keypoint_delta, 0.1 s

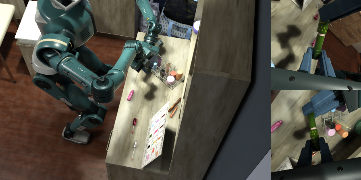R 73 1563 1058, 34 94 7, 65 -29 70, 18. L 48 1620 1110, -28 50 -82, -88 -48 1, 17. Base. Camera 1722, 1 86 52, 100 -1 0

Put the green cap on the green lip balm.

R499503502510495513488505489 L502497497514508501484492501 B500500500
